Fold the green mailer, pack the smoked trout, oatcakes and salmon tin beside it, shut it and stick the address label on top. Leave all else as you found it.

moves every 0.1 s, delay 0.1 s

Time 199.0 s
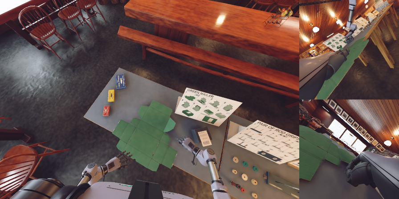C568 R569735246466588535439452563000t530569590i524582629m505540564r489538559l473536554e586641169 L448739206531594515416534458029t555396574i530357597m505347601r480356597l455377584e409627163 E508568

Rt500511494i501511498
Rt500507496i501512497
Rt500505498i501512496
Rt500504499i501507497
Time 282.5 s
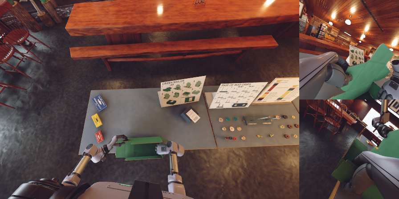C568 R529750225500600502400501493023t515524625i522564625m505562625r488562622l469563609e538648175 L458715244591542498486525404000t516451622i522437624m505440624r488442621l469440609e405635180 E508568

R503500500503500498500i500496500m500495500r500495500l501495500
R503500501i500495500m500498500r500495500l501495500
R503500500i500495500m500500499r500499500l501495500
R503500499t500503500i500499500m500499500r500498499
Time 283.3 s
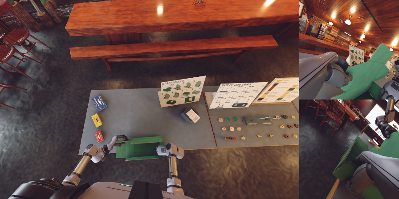C568 R530750225504600507400504493011t515532623i521558625m505558625r488557622l470555609e536646171 L458715244591542498486525404000t516451622i522437624m505440624r488442621l469440609e405635180 E508568

Rt505536482i498479490m500487494
hold
Rl500497499
Rl500497499
R501500499500501502500
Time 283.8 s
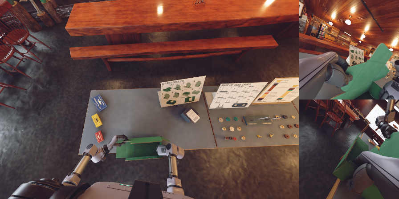C568 R530750225504600507400504492008t515534623i521557625m505557625r488557621l470555609e536646171 L458715245591542498486525404000t516451622i522437624m505440624r488442621l469440609e405635180 E508568

R501500500500501504500
R502500500499500505500
R502500500499500506500
R502501500499501508500
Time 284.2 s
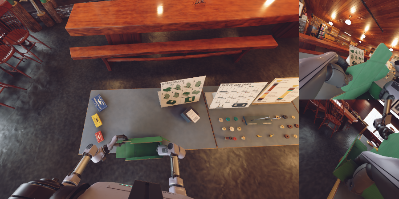C568 R530750225499600506400500492007t515534623i521556625m505557625r488557621l470555609e539647172 L458715245591542498486525404000t516451621i522437624m505440624r488442621l469440609e405635180 E508568

R502501500499501509500
R502500500499501510500
R502500500500501510500
R501500501
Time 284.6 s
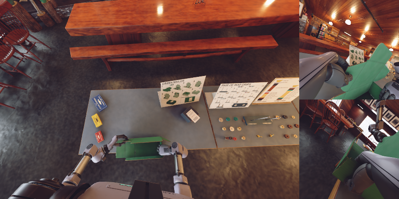C568 R531750225486599505401486492007t515535622i521557625m505557625r488557621l470557610e545649174 L458715245591542498486525404000t516451621i522437624m505440624r488442621l469440609e405635180 E508568

Rt505533484m500487494l500494498
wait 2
Lt503474484r500501500
R500500500500501502500
R500500500500501505500
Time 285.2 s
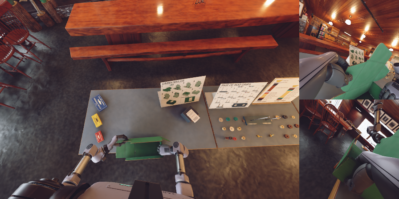C568 R531750225483598505402484492006t515535622i521557625m505557626r488557622l470558609e547649175 L458715245591542498486525404000t516451621i522437624m505440624r488442621l469440609e405635180 E508568

R501500500499501507500
R501500500499502508500
R501500501500502508500
R501500501500501507500
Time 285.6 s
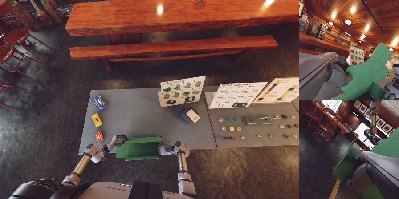C568 R531750225475597504404475492006t515535622i521557625m505557626r488558622l469559610e551650177 L458715245591542498486525404000t516451621i522437624m505440624r488442621l469440609e405635180 E508568

R501499501500501506500t505532485m500486493l501493498
hold
hold
hold
R499500500500502497500
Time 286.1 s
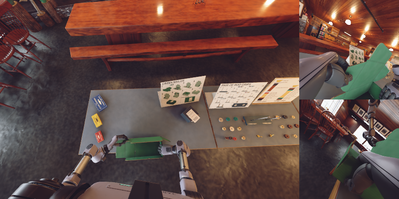C568 R531750225471596504405471491006t515535622i521557625m505557626r488558622l469560610e553650179 L458715245591542498486525404000t516451621i522437624m505440624r488442621l469440609e405635180 E508568

R498500500501502492500
R497501499501502490500
R497502500501502490500
R498503500501502492500
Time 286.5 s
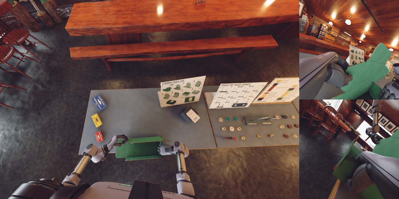C568 R531750225482598505402482491005t515536622i521556625m505556626r488557621l470558609e548649176 L458715245591542498486525404000t516451621i522437624m505440624r488442621l469440609e405635180 E508568

R498504500501501494500
R499506500500501496500
R500507500
Rt505534482m500489494r500497499l499500500
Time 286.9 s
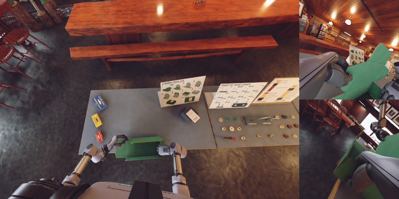C568 R530751225492600506401492492005t515535623i521555624m505555625r488556621l470556609e543648174 L458715245591542498486525404000t516450621i522437624m505440624r488442621l469440609e405635180 E508568

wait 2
R500508500t504527488i499485494m500491496r500497499
R499509500t503522491i499487495m500492497r500498499
R499510499t502518493i499489496m500493497l499500500
R500511499t502516495i499490497m500494498r500499500
R500512499t502514496i499492497
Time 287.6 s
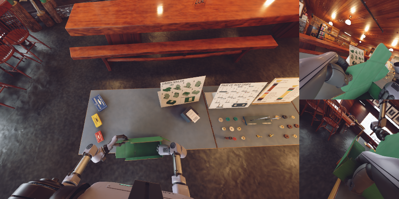C568 R530751225492599506401492493006t515535622i521556624m505556625r488557621l470557609e543648174 L458715245591542498486525404000t516450621i522437624m505440624r488442621l469440609e405635180 E508568

R500510499t502513496r500499500
R500507499t502512496i499493497m500495498
Rt502511497
hold
hold
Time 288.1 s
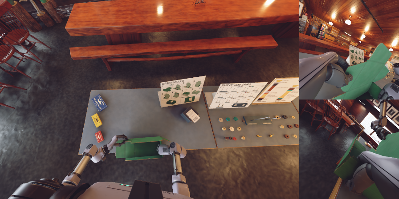C568 R530753225492599506401492493007t515534623i521556624m505556625r488557621l470558609e543649175 L458715245591542498486525404000t516450621i522437624m505440624r488442621l469440609e405635180 E508568

R501504499t503521492i499489496m500493497r500498499 L499501499
R501501499t505533484i499482492m500489495r500496499l500499500 L499500499
R501500499t505535482i498481491 L499499499
R500498499i498480490m500487494 L499499499
Rt506534482r500495498l500498500 L499499499
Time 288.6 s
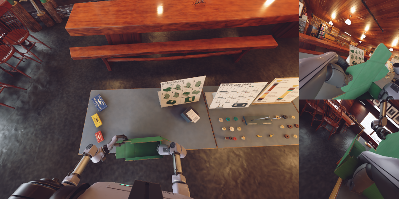C568 R531753225492600506401492493004t514536622i521555624m505556625r488557621l470558609e543649175 L458714244591542498486525404000t515451621i522437624m505440624r488442621l469440609e405635180 E508568

Ri498480491
Rt506533483i498480491m500487494r500495498l500497499
hold
hold
hold
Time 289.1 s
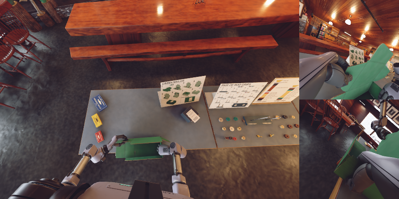C568 R530752225492600505401492493003t514537622i521554625m505555625r488556621l470556609e543649174 L457714244591542498486525404000t515451621i522437624m505440624r488441622l469440609e404635180 E508568

R500500501i498480490l499499500
hold
R500500501
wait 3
B501500502
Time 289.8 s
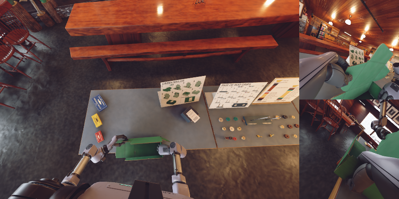C568 R530752225492600505401492493003t514536622i521554625m505555625r488556621l470557609e543649175 L457714244591542498486525404000t515451621i522437624m505440624r488441622l469440609e404635180 E508568

B503498509
B507496519
B512495529
L501500501 B515493538
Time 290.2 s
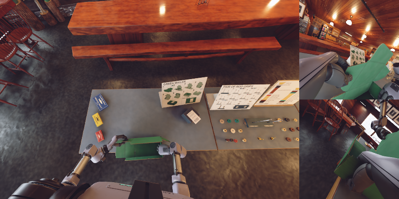C569 R530752225492600505401492493003t514536622i521554625m505555625r488556621l470557609e543649175 L457714244591542498486525404000t515451621i522437624m505440624r488441622l469440609e404635180 E508568

Lt505474485r500503499 B518492546
Rl499498500 B522491554
Rr500496499l499498500 B525490562
Rt507534483l499498500 B527489567
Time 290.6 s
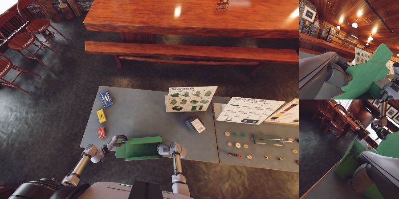C569 R530752225492600505401493493003t514536622i521554625m505555625r488556621l470557609e543649175 L457714244591542498486525404000t516451622i522437624m505440624r488442622l469440609e404635180 E508568

Rl499497499 Lt504473484r500504498 B529488572
Rr500495498l499497499 B530487577
Ri498479490m500487493l499497499 B531487578
Rl499498500 B533487581
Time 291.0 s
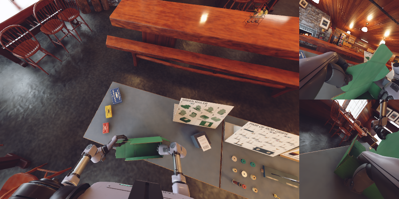C568 R531752226492600506401493493003t515536623i521554625m505555625r488556621l470556609e543649175 L458714245591542498486525404000t516451622i522437624m505440624r488442621l469440609e404635180 E508568

Rl499499500 B532487580
Rl499498500 B531488578
Rl499497499 B531488577
Rl499497499 B529488573
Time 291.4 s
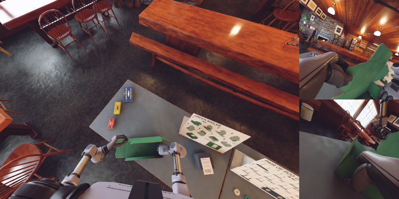C569 R530752225492600505401493493003t514536623i521554625m505555625r488555621l470556609e543649175 L458714244591542498486525404000t515451622i522437624m505440624r488442621l469440609e404635180 E508568

Rl499497499 B526489567
Rl498498500 B525490562
Rl498499500 B522491554
Rl498498500 B518492546
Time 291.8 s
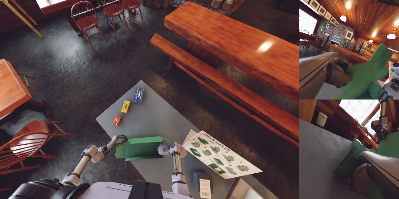C569 R531752225492600505401493492003t515536623i521554625m505554625r489555621l470556609e543649175 L458714244591542498486525404000t515451622i522437624m505440624r488442621l469440609e404635180 E508568

Rl499497499 B514493538
Rl498497499 B511495528
Rl498497499 B507496519
Rl498498500 B503498509
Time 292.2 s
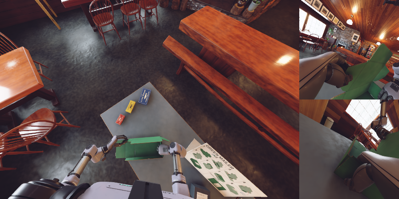C569 R531752225492600505401493493003t515536623i521554625m505554625r489555621l470556609e543649175 L458714244591542498486525404000t515451622i522437624m505440624r488442621l469440609e404635180 E508568

Rl498499500
Rl498498500
Rl498497499
Rl498497499
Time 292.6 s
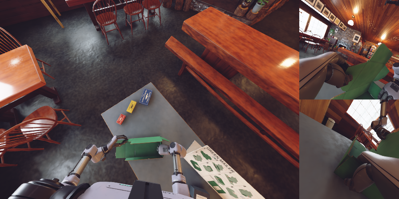C568 R530752225492600505401492493003t515536623i521554625m505554625r489555621l470556609e543649175 L458714244591542498486525404000t515451622i522437624m505440624r488442621l469440609e404635180 E508568

Rl498498499
Ri498479489l498499500
Rl498499500
Rl498499500
Rl498498499
R500500500500500500500l498498499 Lt504475486i499515494m500510496r500504499
R500501500l498499500 Lt502488495i500507498m500505499r500502499
R500503500l497500500 Lt500501500i500499500m500500501r500499500
R500504500l497500500 Lm500499500l500499500
R500506500l498499500 Li500499500
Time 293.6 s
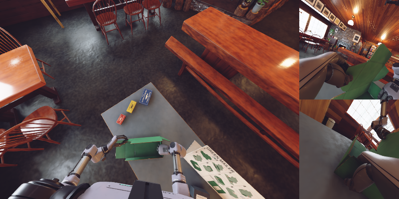C568 R530753225492600505401492492003t514536623i521554625m505554625r489555621l470557609e543649175 L458714244591542498486525404000t516452622i522437624m505439625r488442621l469440609e404635180 E508568

R500507500 L499500501t500500499m500499499r500498500l500498500
R500509500t506535481i498481490m500488494 Lt500501500i500498500m500498500r500497500l499497500
Lt500507500i501494500m500494500r499494500l499494500
Lt500519501i501489500m500490500r499491500l498492500
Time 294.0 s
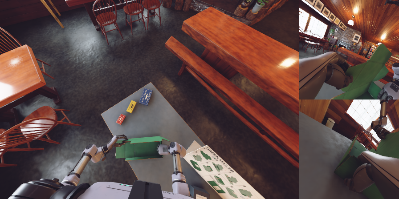C569 R530753226492600505401492492003t514536623i521554624m505554625r489555621l470557609e543649176 L457714244591542497486525404003t515454622i522435624m505437625r488439621l469437609e404635180 E508568

L496499501t499524501i501486501m500488500r499489501l498491500
L494499502t499522502i501486501m500488501r499488501l498490500
L483500501t500517501i501487501m500488501r499488500l498490500
L470500501i501493501m500493501r499492500
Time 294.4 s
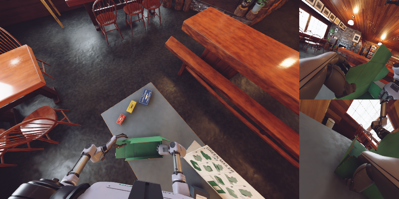C569 R530753226492600505401492492003t514536622i521554624m505554625r488555621l470557609e543649176 L456714245591542497486525404042t515478624i524419625m505423625r487426622l466426609e403635181 E508568

L462499500t500505500i500497500m500497500
L461499500i500501500m500501500r500499500
L472500500i500502499m500502499
L488500501i500503500m500502500
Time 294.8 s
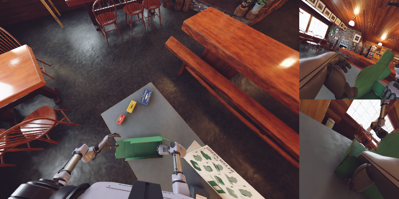C568 R530753226492600505401492492003t514536623i521554624m505554625r489555621l470557609e543649176 L440714245590543497486525404054t515485624i524414626m505419626r486420622l465421609e396632185 E508568

Li500503500
L500499500i500503500
Rt505532485i499482492m500489495l500499500 Li500503500
R500508500t502515495i499492497m500495498r500498499 L499496511499499502500i500503500
R500506500t500499500i500501500m500500501r500501500l500501500 L499490526498497504500
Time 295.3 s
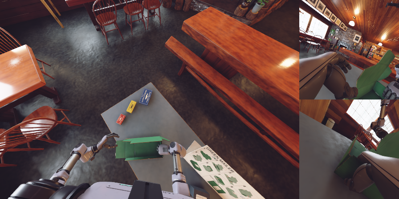C569 R530753226492600505401492492003t514536623i521554624m505554625r489555621l470557609e543649176 L439714245591542497486525404051t515486624i524418625m505420625r486420622l465421609e395632187 E508568

R500505500m500501500 L499490524
R500503500i500501500r500501500 L500496510499499502500i500501500
R501497500t500500499i500502500m500502500r500501500l500502500 L500500501
R501489500t500499499i500503500m500503500r500502500l499503500
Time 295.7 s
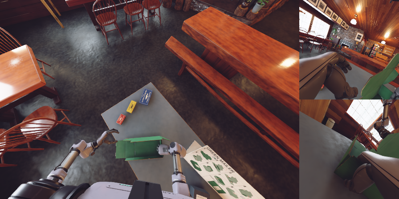C568 R530753225492600505401492492006t514534623i521555624m505555625r488556621l470558609e543649175 L438711253589546499487522403050t515486624i523420625m505420626r486420622l465421609e392630187 E508568

R500474500t500496500i501507500m500507500r499507500l499507500
R500460499t501491501i501512501m500513500r499510500l498508500
R500454499t501488502i501513501m500513500r499510500l498509500
R500452500t501488502i501512501m500512500r499511500l498511500
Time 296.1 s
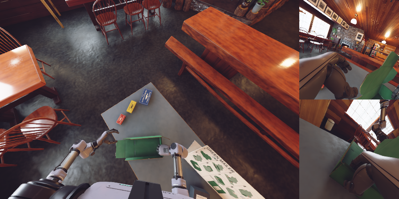C568 R530745226492600506401492493014t514531623i522560624m505560625r488561621l469562609e541646168 L438711253589546499487522403050t515486624i523421625m505420626r486420622l465421609e392629187 E508568

R508453503499502500500t500489501i501511500m500510500r499512500l497512500
R519454506499504499500t500489500i501511500m500511500r499513500l498510500
R526455508499506499500t500489500i501511500m500511500r499512500l498508500
R526454508498508499500t500493500m500507500
